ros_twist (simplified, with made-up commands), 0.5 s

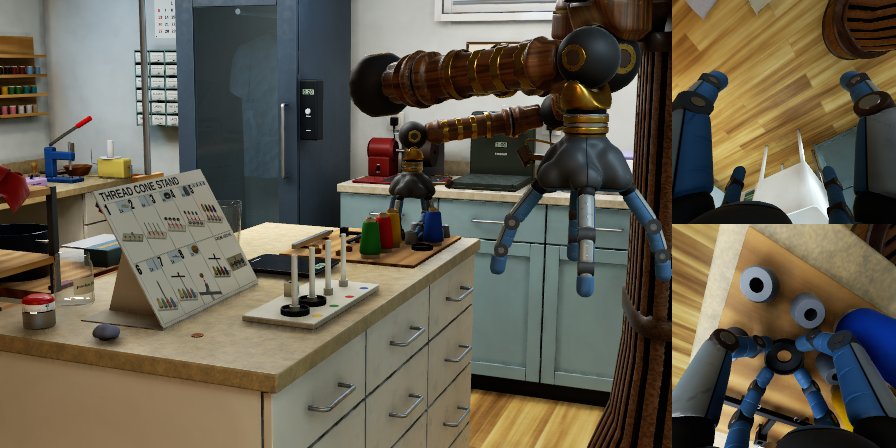R 522 -617 886, 0 0 -100, 50 87 0, 52, tips 0 -35 178, 36 0 178, 0 36 178, -35 0 178. L 149 746 1099, 0 0 -100, 0 -100 0, 195, tips 0 110 179, 110 0 179, 0 -110 179, -110 0 179. Base. Camera 248 2052 1376, 18 -97 -17, -98 -18 0

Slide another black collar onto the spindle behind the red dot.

right_twist: {linear: {x: 0.002, y: 0.014, z: 0.122}, angular: {x: 0.00, y: 0.00, z: 0.00}}
right_gripper: {position: 0.037}
right_thumb: {thumb_x: 0.000, thumb_y: 0.000, thumb_z: 0.000}
right_index: {index_x: 0.000, index_y: 0.000, index_z: 0.000}
right_middle: {middle_x: 0.000, middle_y: 0.000, middle_z: 0.000}
right_ring: {ring_x: 0.000, ring_y: 0.000, ring_z: 0.000}
left_twist: {linear: {x: 0.001, y: -0.001, z: 0.001}, angular: {x: 0.00, y: 0.00, z: 0.00}}
left_gripper: {position: 0.195}
left_thumb: {thumb_x: 0.000, thumb_y: 0.000, thumb_z: 0.000}
left_index: {index_x: 0.000, index_y: 0.000, index_z: 0.000}
left_middle: {middle_x: 0.000, middle_y: 0.000, middle_z: 0.000}
left_ring: {ring_x: 0.000, ring_y: 0.000, ring_z: 0.000}
cmd_vel: {linear: {x: 0.000, y: 0.000}, angular: {z: 0.000}}
